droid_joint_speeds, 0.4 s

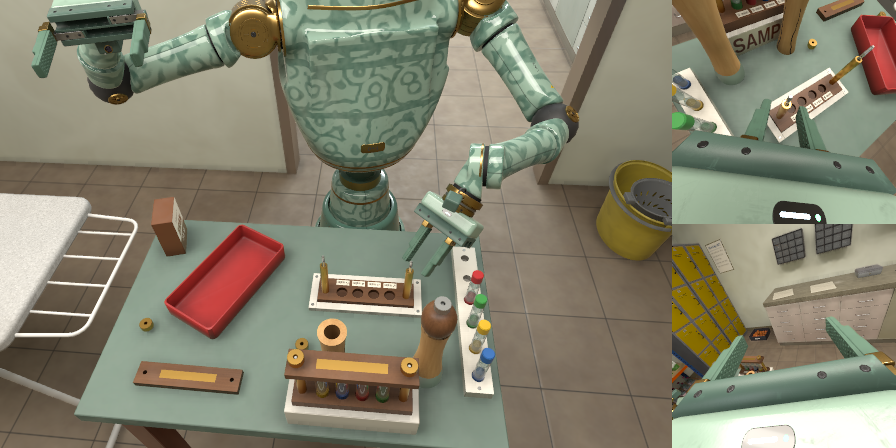R joints 17 74 44 129 -138 87 4, 414 -445 510, 99 -1 -13, -1 -100 -2, 110. L joints 58 26 -59 100 -141 72 -19, 529 1 117, 36 -61 -71, -86 -52 0, 36. Torso joints 402. Base. Camera 1015 -212 808, -66 9 -75, 16 99 -3

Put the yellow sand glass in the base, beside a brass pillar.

[0.00, 0.00, 0.00, 0.00, 0.00, 0.00, 0.00, 0.00, 0.08, 0.23, 0.17, 0.02, 0.09, 0.10, 0.00, 0.67, 0.000, 0.000, 0.000, 0.000]
